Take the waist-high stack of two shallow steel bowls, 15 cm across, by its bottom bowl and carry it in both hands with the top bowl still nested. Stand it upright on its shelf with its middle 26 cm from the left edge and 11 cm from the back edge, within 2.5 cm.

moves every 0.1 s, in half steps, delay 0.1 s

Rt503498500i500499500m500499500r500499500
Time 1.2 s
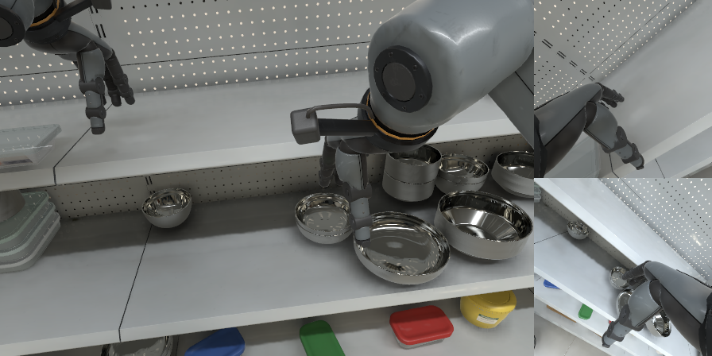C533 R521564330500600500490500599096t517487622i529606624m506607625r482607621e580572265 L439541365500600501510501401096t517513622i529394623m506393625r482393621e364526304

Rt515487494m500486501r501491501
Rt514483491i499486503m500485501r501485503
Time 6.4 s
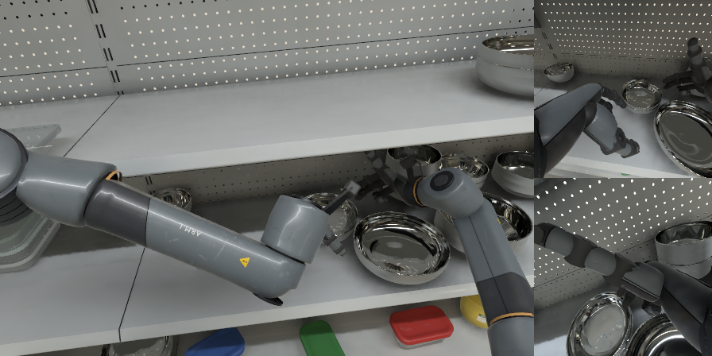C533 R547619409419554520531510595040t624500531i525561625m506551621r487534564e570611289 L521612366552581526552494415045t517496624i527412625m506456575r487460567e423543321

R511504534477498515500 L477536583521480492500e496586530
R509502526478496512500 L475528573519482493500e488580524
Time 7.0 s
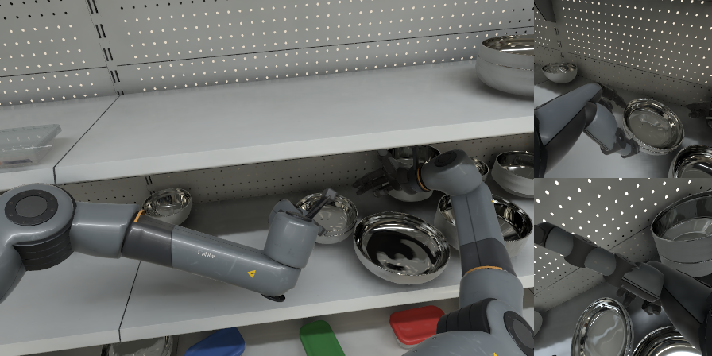C533 R550620417411546506525535591040t624500531i525561625m506551621r487534564e564605307 L515620389551571549566504425045t517496624i527412625m506456575r487460567e422567328

hold
hold
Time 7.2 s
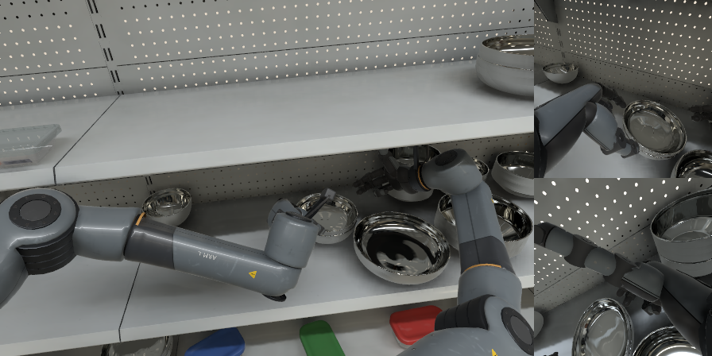C533 R551620417411545506524535590040t624500531i525561625m506551621r487534564e564605308 L514620389551570550567504426045t517496624i527412625m506456575r487460567e422569329

R500500500499500498500 L498500501
R501508504494498493500 L490508503499500496500e483518507
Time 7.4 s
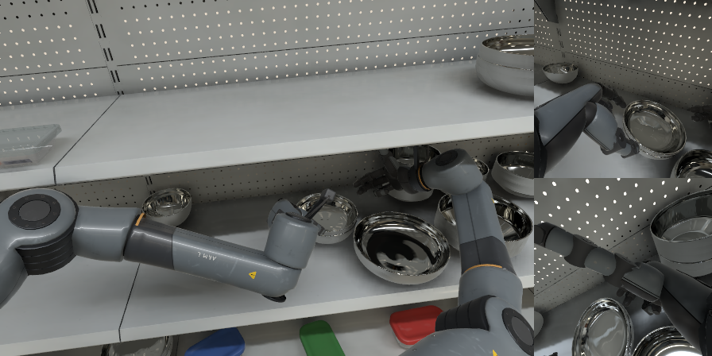C533 R551620417411546506525535590040t624500531i525561625m506551621r487534564e564605308 L514620389551570550567504426045t517496624i527412625m506456575r487460567e421569329

R502516508489498489500 L483518505496500493500e468538513
R499522511486498485500 L477530508495500491500
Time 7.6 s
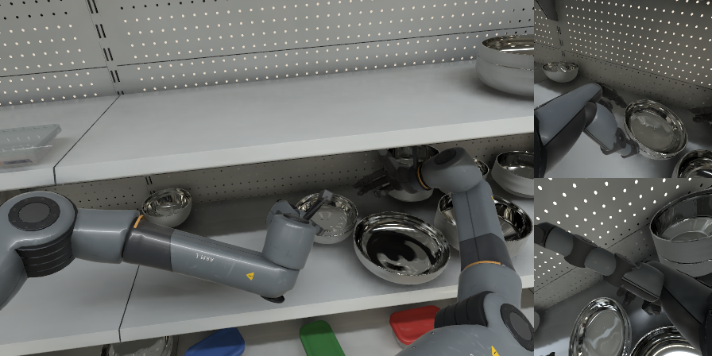C533 R551621417413549504525537589040t624500531i525561625m506551621r487534564e563604309 L513621389552570550567503426045t517496624i527412625m506456575r487460567e420570329

R496532509483498484500 L478538510495502489500e465554510
R493540504481496482500 L487544512494502487500e472564505
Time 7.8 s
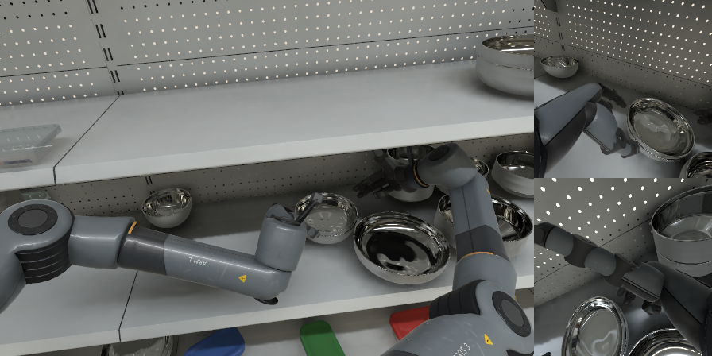C533 R551624419416554501527541587040t624500531i525561625m506551621r487534564e563602311 L511625390555569548567499426045t517496624i527412625m506456575r487460567e417575330

R489544499483496484500 L495548514495500489500
R486536495488498487500 L506540515496500493500
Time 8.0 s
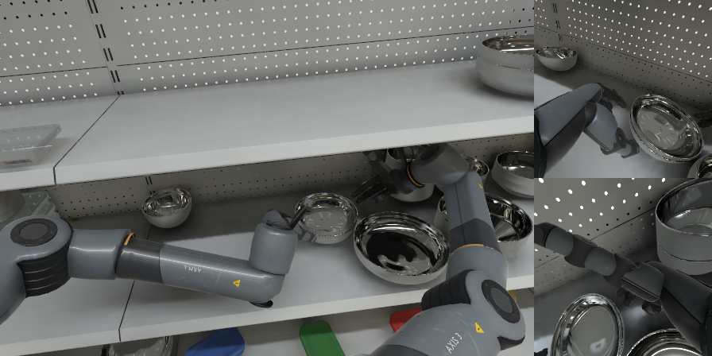C533 R550629419419559495528545585040t624500531i525561625m506551621r487534564e561600314 L510630392558567546567494426045t517496624i527412625m506456575r487460567e413582331

R483528492492500492500 L512530513498500494500
R483518490495500495500 L513520511499500496500
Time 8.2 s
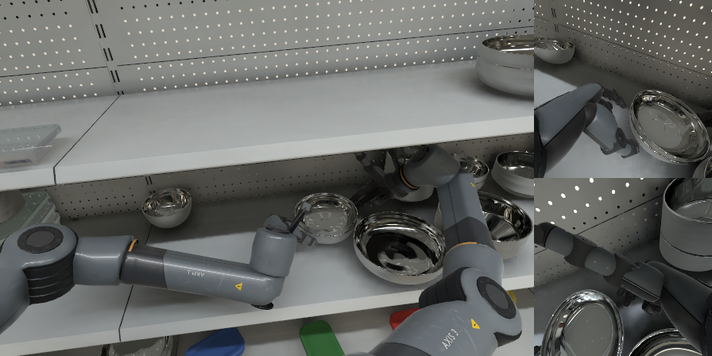C533 R549633418422562492530547583040t624500531i525561625m506551621r487534564e561600315 L511634394559566546566492426045t517496624i527412625m506456575r487460567e414585331

R485510490497500497500 L515512508
R485504492 L513504511
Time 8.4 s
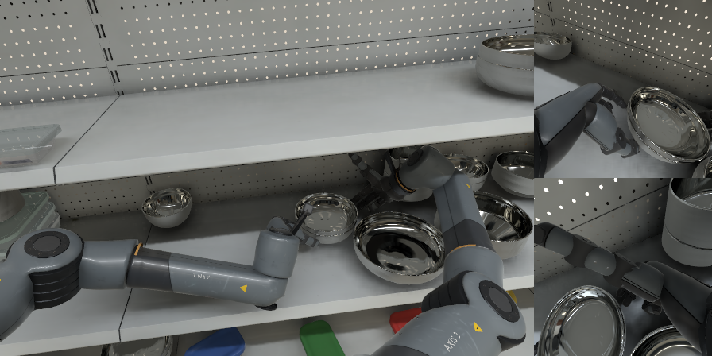C533 R547635417423563491530548582040t624500531i525561625m506551621r487534564e561601314 L512636395560566545566490426045t517496624i527412625m506456575r487460567e415587330

R488502493 L510502508
L505500505i500501500
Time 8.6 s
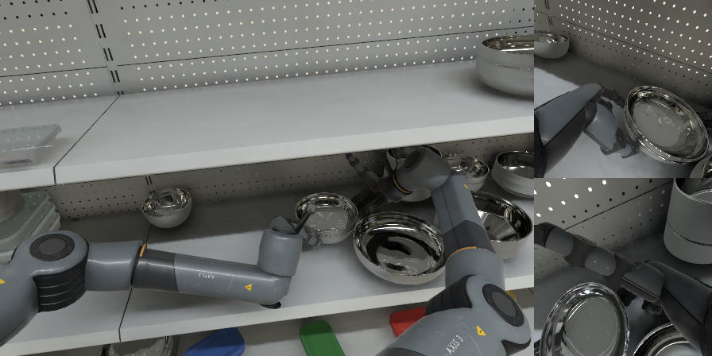C533 R546636416423563492531548582040t624500531i525562625m506552622r487534564e562601313 L514637396560566545566490426046t516496624i527412625m506456575r487460567e417588329

R496498499500498500500 Lt501498500i500503500m500500498r500500498
Lm500500497r500500497
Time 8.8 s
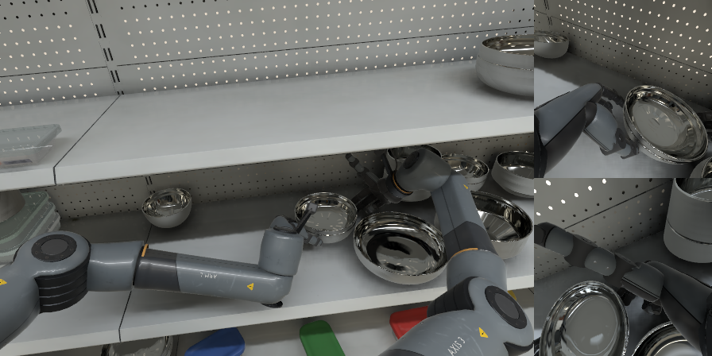C533 R546636416423563492531548582040t624500531i525562625m506552622r487534564e562601312 L514637396560566545566490426047t516496624i527411625m506456575r487460567e418588329

L502498499499502498500
Lm500500498r500500498
